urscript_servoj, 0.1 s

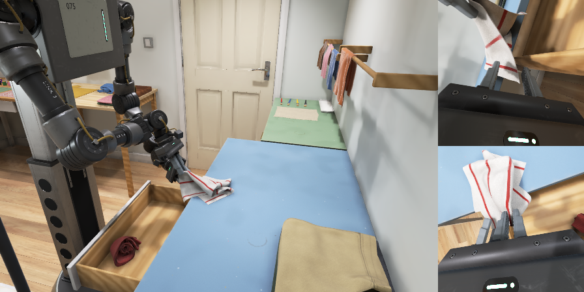R joints 29 5 -89 93 25 -91 69, 413 25 880, 48 -6 -87, -11 -99 0, 10. L joints -11 7 -22 67 -9 25 -78, 411 98 787, 84 -50 -19, -30 -13 -95, 45. Torso joints 927. Base. Camera 796 -821 1410, -25 87 -42, 96 27 0
servoj([0.5108, 0.0899, -1.5480, 1.6151, 0.4386, -1.5815, 1.2011]) # right
rq_move(231) # right
servoj([-0.1937, 0.1251, -0.3884, 1.1621, -0.1519, 0.4384, -1.3555]) # left
rq_move(151) # left
set_torso([0.927])
set_base([0.000, 0.000, 0.0000])

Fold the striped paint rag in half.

rq_move(242) # right
servoj([-0.1951, 0.1256, -0.3883, 1.1653, -0.1517, 0.4369, -1.3553]) # left
rq_move(209) # left
set_base([0.000, 0.000, -0.0004])
